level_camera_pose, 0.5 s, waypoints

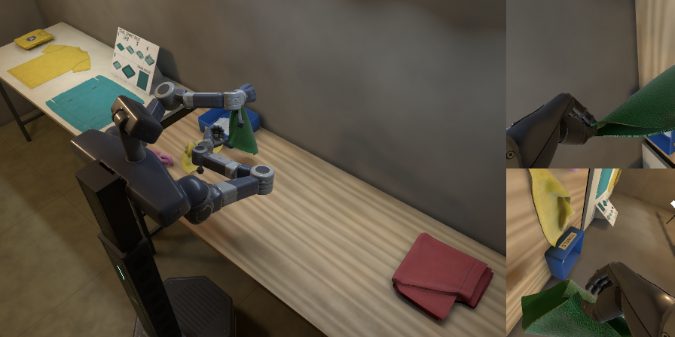R -211 1281 1534, 74 34 58, -62 0 79, 19, tips 15 31 124, 21 65 125, 4 64 125, -13 66 122, -28 67 109. L -117 1098 1581, -41 50 76, -90 -9 -43, 0, tips 14 -42 125, 20 -52 126, 4 -52 125, -12 -47 122, -28 -49 109. Base. Camera 2305, -4 69 72, 100 6 0
R447820634574534558438500579019t500500500i500500500m500500500r500500500l500500500 L471775645459550576410491457000t500500500i500500500m500500500r500500500l500500500 B500500500

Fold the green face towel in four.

R450822635574534558438500579021t500498501m500501500 L471775645459550576410491457001t505467484i499519491m501510495l501499500
